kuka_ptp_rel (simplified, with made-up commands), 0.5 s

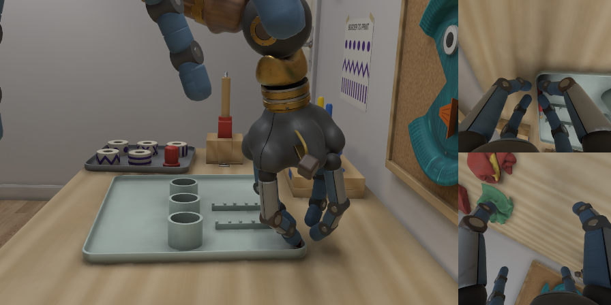R joints 71 40 -92 112 22 -94 -49, 659 -337 270, 33 -17 -93, 18 98 -11, 195, tips 0 -110 179, 109 0 179, 0 109 179, -109 0 179. L joints -40 38 48 42 -44 -67 76, 747 54 35, 14 22 -96, -45 -85 -26, 26, tips 0 23 179, 22 0 179, 0 -23 179, -23 0 179. Torso joints 584. Base. Camera 800 -608 296, -23 94 -24, 97 24 2

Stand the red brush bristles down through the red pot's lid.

R: PTP_REL {A1 0.02, A2 0.00, A3 -0.01, A4 0.07, A5 -0.01, A6 -0.05, A7 0.02}
L: PTP_REL {A1 10.70, A2 6.82, A3 -0.92, A4 -14.60, A5 -3.31, A6 -3.33, A7 0.43}
L: GRIP(26.8)
L: SET_thumb({thumb_x 0.0, thumb_y -1.0, thumb_z -0.8})
